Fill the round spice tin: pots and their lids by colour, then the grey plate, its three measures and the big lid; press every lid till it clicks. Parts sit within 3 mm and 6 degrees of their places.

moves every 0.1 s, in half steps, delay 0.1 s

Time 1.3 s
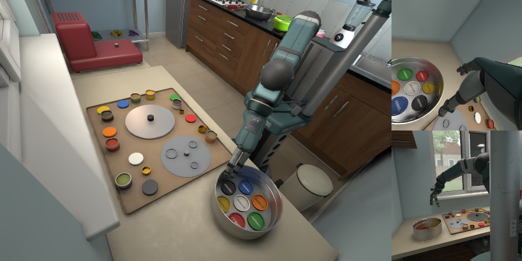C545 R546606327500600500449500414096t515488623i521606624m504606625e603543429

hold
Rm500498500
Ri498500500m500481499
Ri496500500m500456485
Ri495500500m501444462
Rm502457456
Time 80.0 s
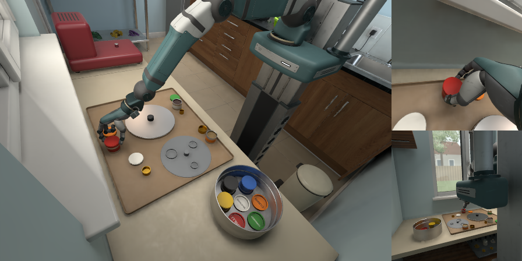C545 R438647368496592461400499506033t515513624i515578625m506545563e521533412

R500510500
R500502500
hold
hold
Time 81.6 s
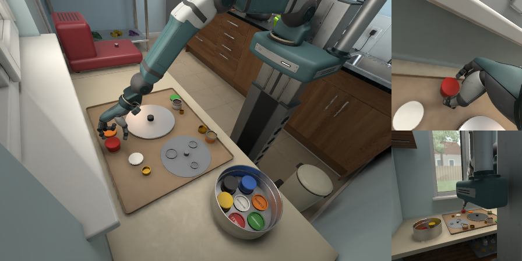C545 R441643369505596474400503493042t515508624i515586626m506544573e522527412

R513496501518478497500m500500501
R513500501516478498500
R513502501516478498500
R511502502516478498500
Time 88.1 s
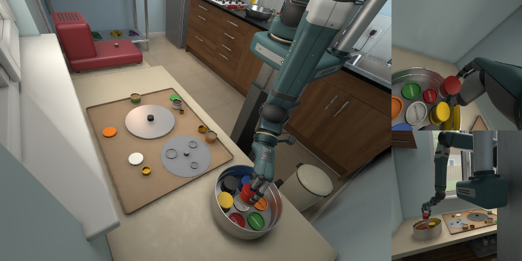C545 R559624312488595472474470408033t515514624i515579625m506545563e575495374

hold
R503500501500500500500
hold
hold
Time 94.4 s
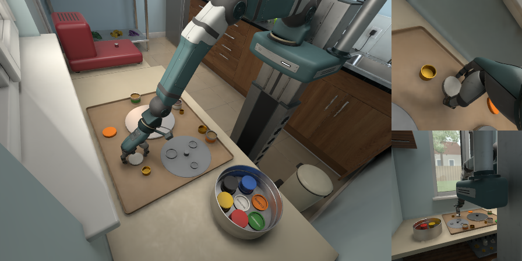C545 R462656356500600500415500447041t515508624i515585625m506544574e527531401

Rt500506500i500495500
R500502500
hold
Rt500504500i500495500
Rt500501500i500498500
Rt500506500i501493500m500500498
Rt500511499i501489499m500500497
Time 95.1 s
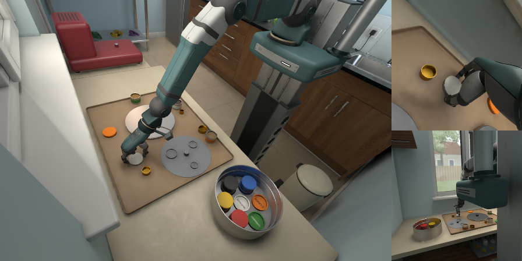C545 R462657356500600500415500447034t515513624i515581626m506544574e527532401

R501496504t501513499i501487499m500500497
R510476522500502500500t501515498i501486498m500500497
R518456547500504500500m500500497
R527452573500508500500m500500497
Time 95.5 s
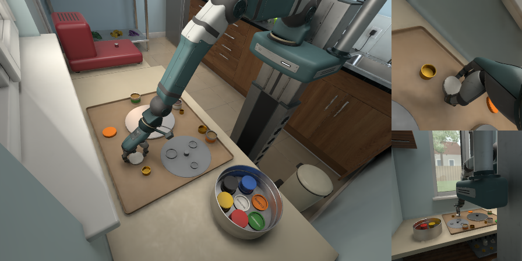C545 R463656356500600500415500447032t515514624i515579626m506544571e527529401

R535462594500512500500m500500497
R539474603500514500500
R540482607501514497500m500500497
R541484609501516497500
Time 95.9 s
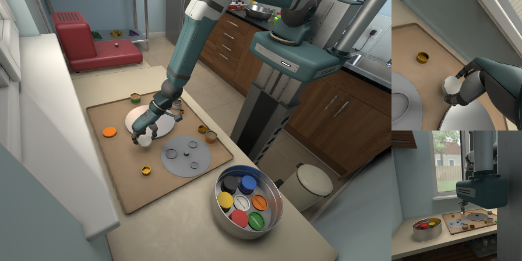C545 R470647374499600499411499454032t515514624i515579626m506544567e526514408

R541484609500518500500m500500497
R539486609500518500500
R539486609502518499500
R539486609501520497500m500501499
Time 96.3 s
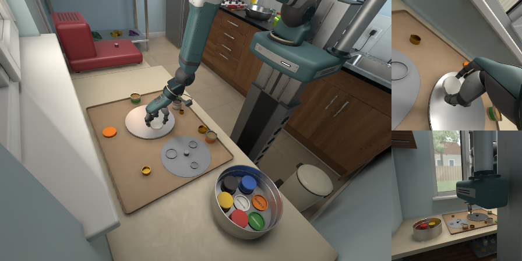C545 R479643396499600499406499465032t515514624i515579626m506544564e524506418

R541486609501522497500
R539484609502522499500
R539484609502524499500
R539486611500526500500
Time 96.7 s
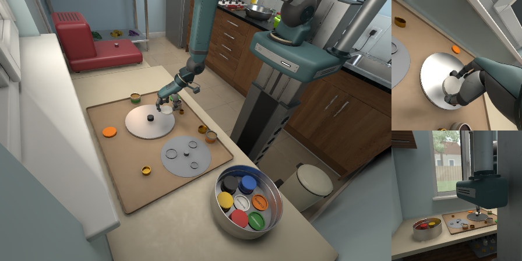C545 R487640418500600500402500479033t515514624i515579626m506545563e523500430

R538490607500526500500
R532500593502522499500
R527510571502518499500
R515510541
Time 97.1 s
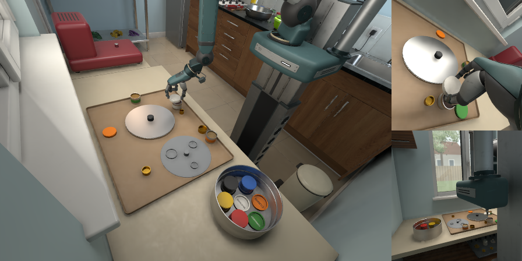C545 R495638438500600499400500496033t515514624i515579626m506545563e522497443

R504504518
R500500504
hold
R501504502
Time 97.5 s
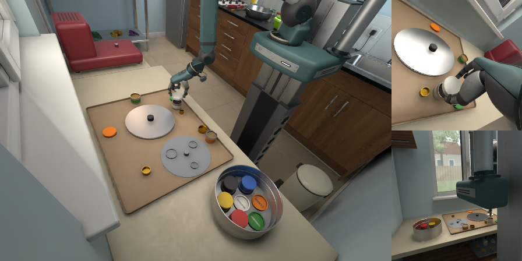C545 R497639443500600500400500501033t515514624i515579626m506545563e522499447

R500518500
R500532500
R500538500
R500532500
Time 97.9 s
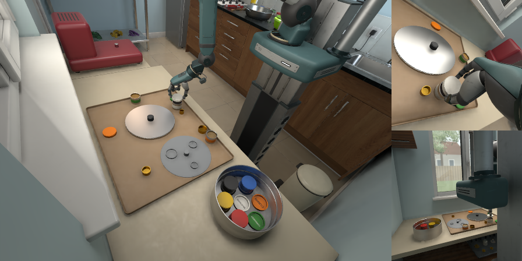C545 R497643443500600500400500501033t515514624i515579626m506545563e520502447

R500524500
R500518500
R500510500
hold
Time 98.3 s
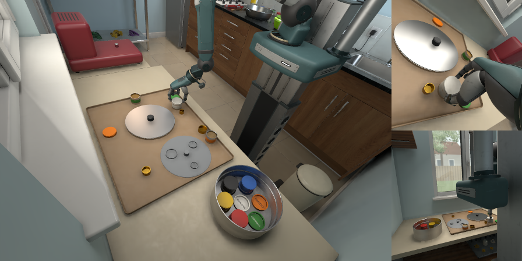C545 R497648443500600500400500501033t515514624i515579626m506545563e518508447

hold
Rt501507499i501493499
R500500500t500499500i500499500
Rt500498500i500502500
R500496500t500496500i500504500
R500482500t500495500i500506500m500499503
R504468499m500500506
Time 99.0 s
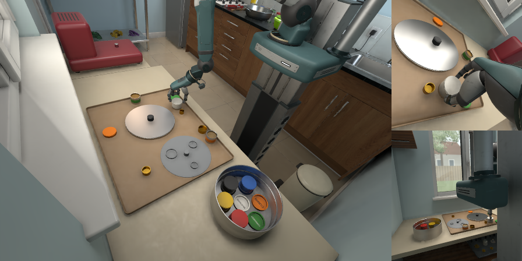C545 R497648443500600500400500501036t515512624i515582625m506545563e518508447

R519466499502498493500i500502500m500500506
R537474501504494488500m500500506
R543488501505492485500m500499505
R539502501506492487500m500499504
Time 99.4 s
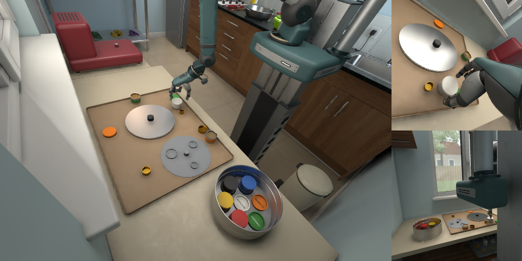C545 R501642443504600501400504499042t515508624i515586625m506544569e521501447

R525516499503494490500m500500503
R509524501
R500528500
R500530500500500500500
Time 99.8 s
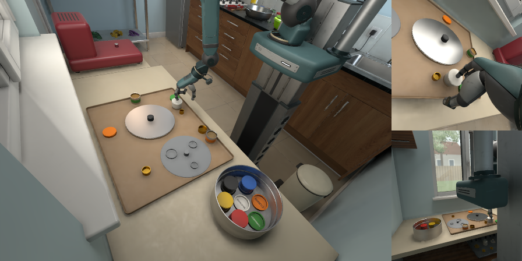C545 R506645444510599504401511495042t515507624i515585625m506544574e520501447

R503534501
R505536502
R505536502i501504501
R496502500500500500500t500503500i501504501
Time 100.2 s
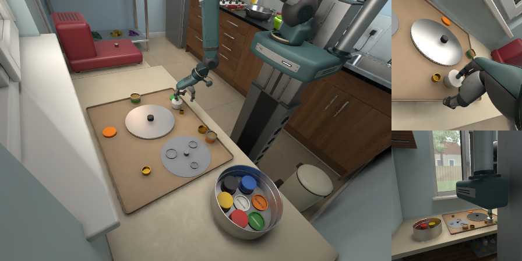C545 R505646443506600504400506495040t515507624i514582624m506544574e519504446

Ri502504502
R494504500500500496500
Ri500499500
Ri500499500
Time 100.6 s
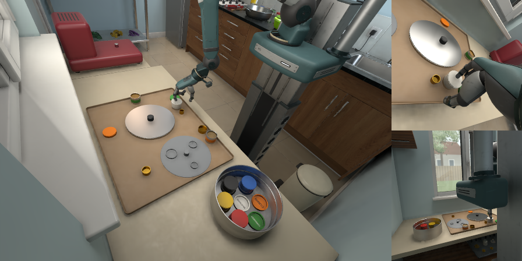C545 R504645443504600504400504495039t515510624i515585626m506544574e519504446

R501504502i500497500
R505494502502500493500
R510484505500500489500
R503480503505494492500i500498500
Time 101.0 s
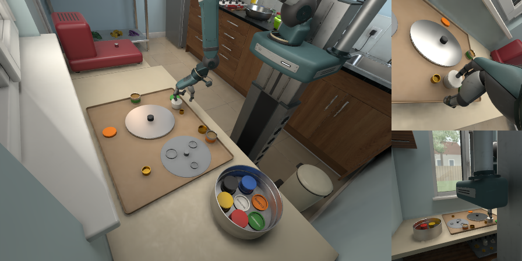C545 R505645443505600504400505495039t515510624i515585625m506544574e520503446

R494484500510484498500
R489490498512478504500
R486492497513478506500
R485496495514476508500i500501500
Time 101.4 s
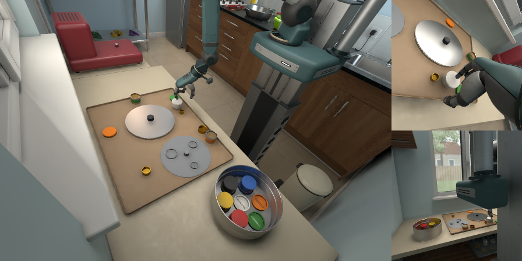C545 R505642444508599509401509488038t515510624i515583625m506544574e522499446

R483498496515474511500
R482502496518472513500
R482502496518474513500
R483504496516476513500
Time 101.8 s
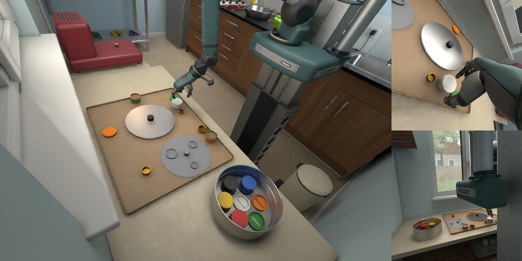C545 R501641443498598521405504469038t515510624i515583625m506544574e521500444

R483504496514478514500
R488512496510484509500
R493524498506492504500
R497534499
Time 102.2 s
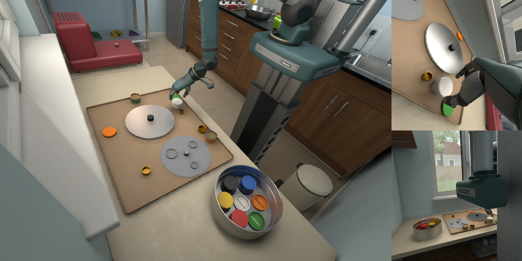C545 R497642443486594530411501455038t515511624i515583625m506544574e520504443

R500538500
R500528500
hold
hold
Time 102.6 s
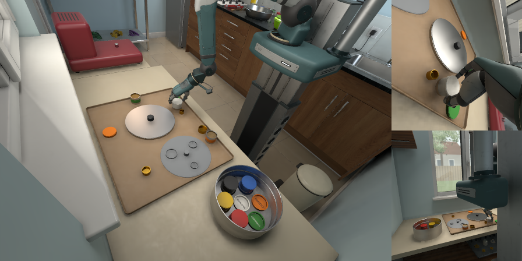C545 R497649443485594531411501454038t515511624i515583625m506544574e517511443

hold
R500498500t500505500i500495500
hold
R500498500t500505500i500495500
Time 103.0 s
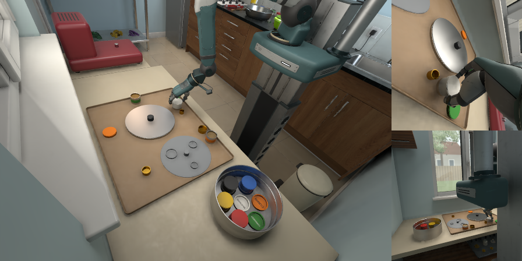C545 R497649443485594530411500454035t515512624i515581625m506544574e517511443

Rt500501500i500498500
Rt500506500i501493500m500500499
R500494500t500511499i501488499m500500497
R501462497t500513498i501487498
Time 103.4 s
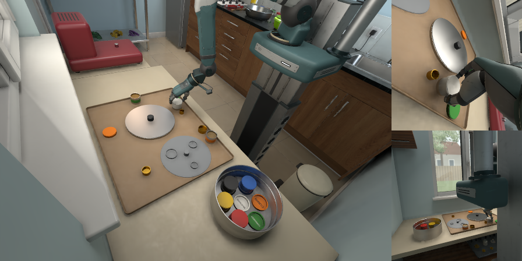C545 R497649443485594530411500454033t515513624i515580626m506544574e517511443

R504428494501498502500t501515498i501486498m500500497
R513406478501494502500m500500497
R524408457500488500500m500500497
R536428431500480500500m500500497
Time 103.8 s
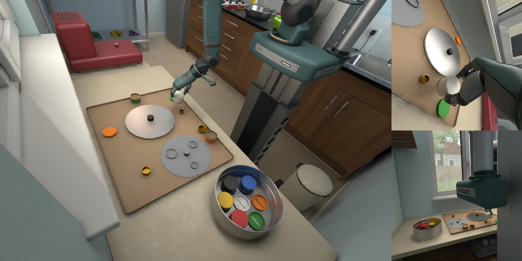C545 R498634440483594530412500452032t515514624i515579625m506544570e522498441

R547452414500474500500
R552474404500468500500m500500497
R554488399499466498500
R555496396499466498500
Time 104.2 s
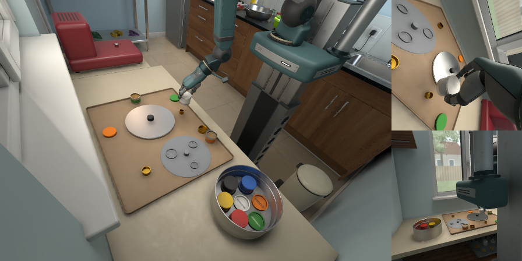C545 R508625423478594526423500436032t515514624i515579625m506544566e530487430

R557498395500466500500m500500497
R557500395500464500500
R557500395500464500500
R556498394497464499500
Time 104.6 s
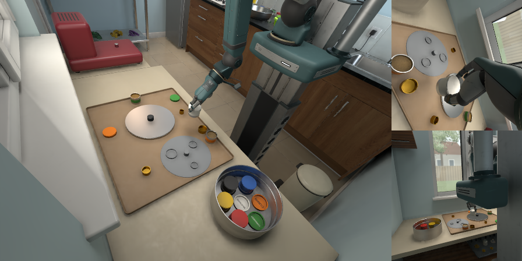C545 R517625405473594521439500421032t515514624i515579625m506544564e537486413

R558498393497466499500
R559498395499466498500
R559498395500466500500
R559498395498468501500
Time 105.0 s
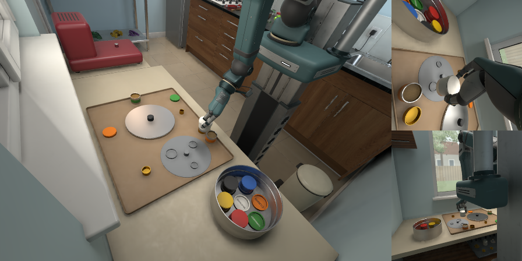C545 R529624381468594513463501407032t515514624i515579625m506544563e547486399

R559498395497470499500
R559498395499470498500
R557496395500472500500
R557496395500474500500
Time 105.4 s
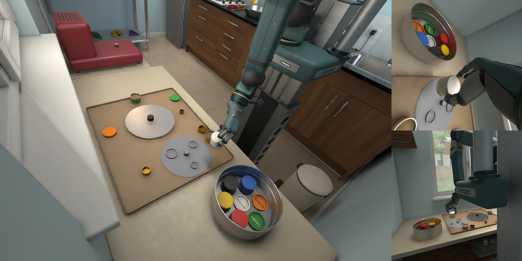C545 R539624363467594507481500402032t515514624i515579625m506544563e559485389

R559496395497474499500
R560496397497476499500
R560496397499478498500
R558498397499480498500
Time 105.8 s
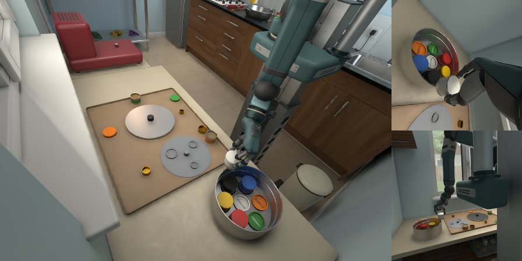C545 R550623342466594500499500400032t515514624i515579625m506544563e570486383

R557502402500480500500
R548510418498484501500
R538516437498488501500
R523512466
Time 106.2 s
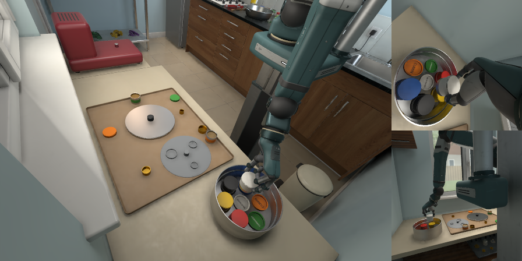C545 R561625320466594496514500401032t515514624i515579625m506544563e578489377

R510504488
hold
hold
hold
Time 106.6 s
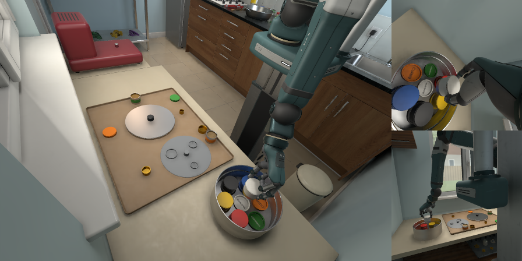C545 R563626317466594495516500401032t515514624i515579625m506544563e580492375

R500538500500500500500
R500574500
R500588500
R499578498
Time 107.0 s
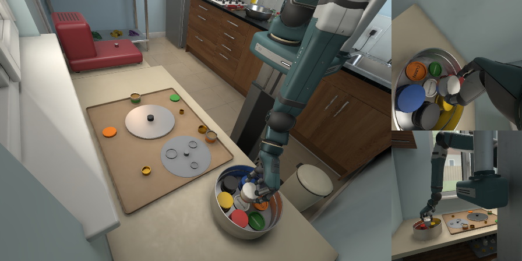C545 R563633317466594495516500401032t515514624i515579625m506544563e579498372

R500562500
R501546502
R500530500
R500520500
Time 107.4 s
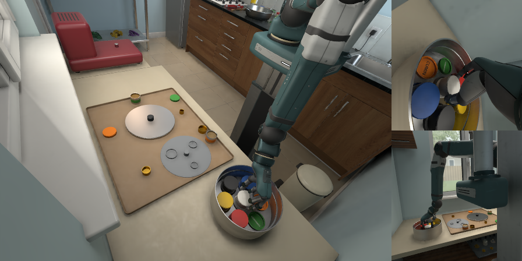C545 R563647317466594495516500401032t515514624i515579625m506544563e578510367

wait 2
Rt501511499i501490499m500501500
Rt500504500i500497500
Rt500499500i500501500m500499500
Rt500497500i500503500m500499500
Rt500496500i500504500
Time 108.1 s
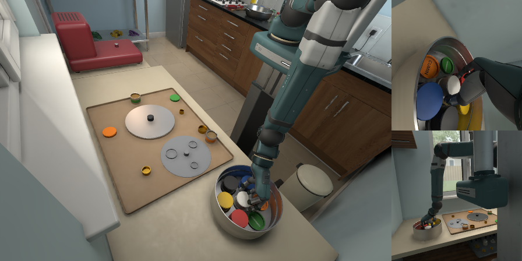C545 R563649317466594494516500401034t515513624i515580626m506544563e578512367

R500498500
R500488500m500500502
R500476500m500500506
R500462500
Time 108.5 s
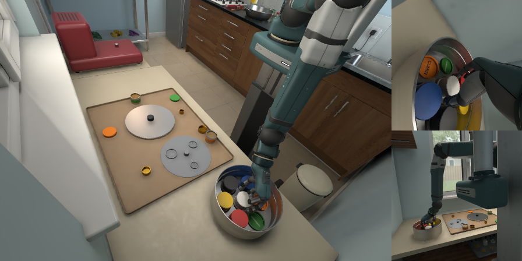C545 R563648317466594495516500401039t515510624i515583626m506544564e578512367

R499448503m500500506
R491436516501504497500m500500506
R481434535500510496500
R468450563502518493500
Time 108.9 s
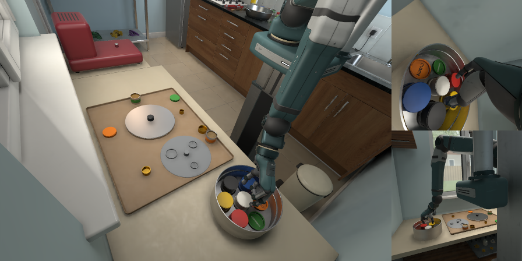C545 R562637319467594495514500401039t515509624i515584626m506543572e578502370

R455470585501526491500
R447488599500532489500m500500501
R446500601500534489500
R445508599500536489500
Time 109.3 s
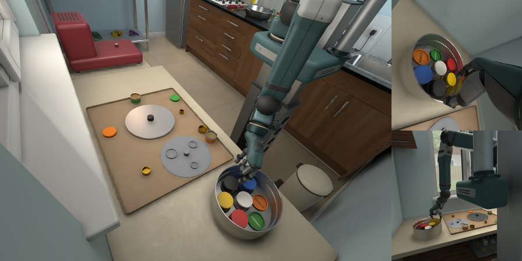C545 R555631334472596500498499400039t515509624i515584626m506543574e572493377

R447510597500536489500
R448508596498536490500
R450508594498538490500
R451508591496538491500
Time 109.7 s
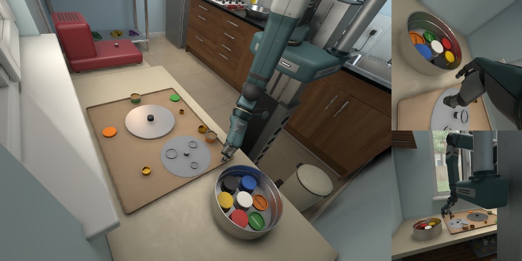C545 R544633356482598506470500405039t515509624i515584626m506543574e561492382

R452508588497536493500
R453508586497536493500
R454508583495536493500
R456506583495538493500
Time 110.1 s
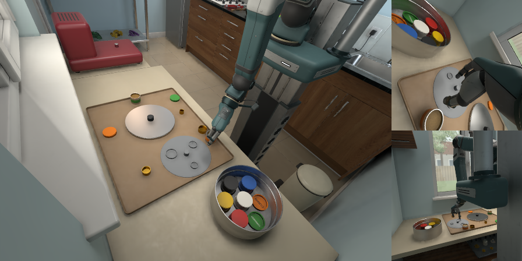C545 R536635374490599507446500416039t515509624i515584626m506543574e550494390

R457506580495538493500
R459506579496536495500
R461508579496536495500
R460506577494536496500
